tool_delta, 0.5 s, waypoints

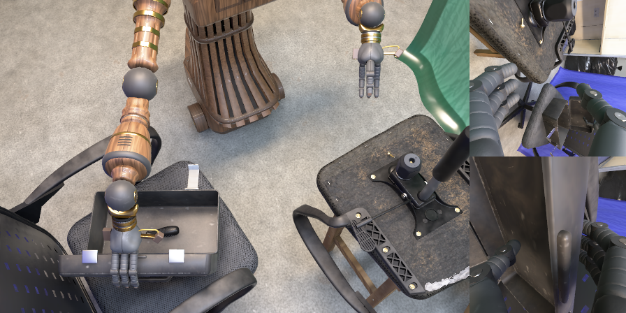R -334 1256 305, -4 82 -57, -1 -57 -82, 74, tips 0 -47 145, 23 45 147, 0 45 147, -23 45 146. L 356 1256 848, -4 51 -86, -21 -85 -49, 79, tips 0 49 145, 23 -48 146, 0 -48 147, -23 -48 147. Camera 2043, -4 89 45, 100 5 0

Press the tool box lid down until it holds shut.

R497462459500500500501t500500500i500500500m500500500r500500500 L499500499500500500501t500500500
